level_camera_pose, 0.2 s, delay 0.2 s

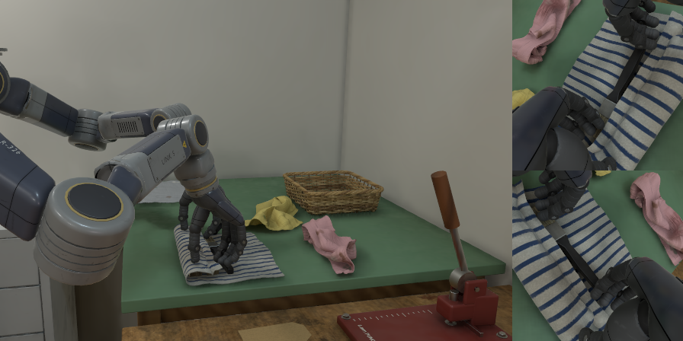R -83 347 839, -20 97 -15, 77 26 58, 36, tips 15 21 124, 21 72 125, 4 72 125, -13 73 122, -27 75 109. L -123 348 993, -26 97 4, -95 -26 14, 36, tips 15 -21 124, 21 -72 125, 4 -72 125, -13 -72 122, -28 -75 109. Base. Camera 385, 0 21 98, 100 -2 0
R479587460480597485577526558036t500500500i500500500m500500500r500500500l500500500 L469587498474597504405474514036t500500500i500500500m500500500r500500500l500500500 B500500500

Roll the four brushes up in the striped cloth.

R480585459481597486578524557028t500503500i500497500m500498500r500496500l500498500 L470585499476597503404476513027t500496500i500503500m500502500r500502500l500502500
